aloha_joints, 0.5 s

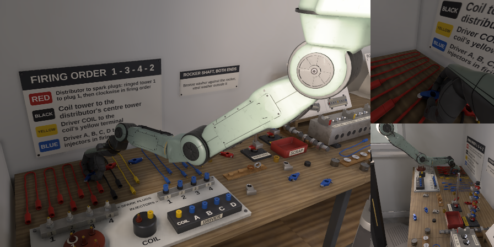R joints 1 40 45 20 -47 0, 838 74 799, 3 34 -94, 100 -6 1, 7, tips 22 36 129, 24 73 131, 8 52 80, -13 49 72. Torso joints 645. Base. Camera -68 649 1501, 55 -72 -41, -79 -61 2
[0.024, 0.702, 0.782, 0.349, -0.824, 0.005, 0.06, 0.022, 0.036, 0.129, 0.024, 0.073, 0.131, 0.008, 0.052, 0.080, -0.013, 0.049, 0.072, 0.645, 0.000, 0.000, 0.000]

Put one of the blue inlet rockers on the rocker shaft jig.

[0.050, 0.631, 1.023, 0.309, -0.984, 0.070, 0.00, 0.023, 0.043, 0.126, 0.025, 0.065, 0.127, 0.008, 0.053, 0.076, -0.013, 0.050, 0.069, 0.645, 0.000, 0.000, 0.000]
